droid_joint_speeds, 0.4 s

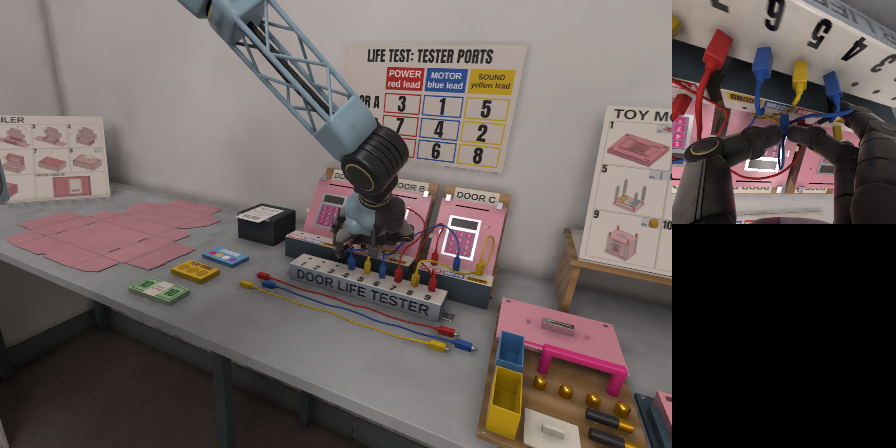R joints -69 71 -47 102 -53 -54 -30, 680 528 87, 30 58 -76, -91 42 -3, 4, tips 0 -14 157, 30 74 179, 0 13 162, -30 95 176. Torso joints 590. Base. Camera 375 -188 402, 27 90 -34, 96 -27 5

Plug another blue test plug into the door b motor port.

[-0.12, -0.04, 0.04, 0.05, 0.06, 0.09, 0.00, 1.00, 0.000, 0.000, 0.000, 0.000, 0.000, 0.000, 0.000, 0.000, 0.000, 0.000, 0.000, 0.000, 0.000, 0.000, 0.000, 0.000]
